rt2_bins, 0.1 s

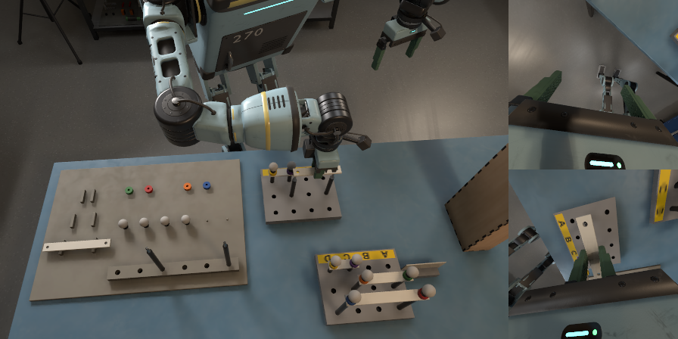R 523 -54 157, 0 0 -100, 93 -37 0, 21. L 332 300 229, 0 0 -100, 0 -100 0, 110. Base. Camera 881 -406 923, -47 23 -85, 44 90 0

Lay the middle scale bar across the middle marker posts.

0 127 126 127 128 128 128 253 128 128 128 128 128 128 0 128 128 128
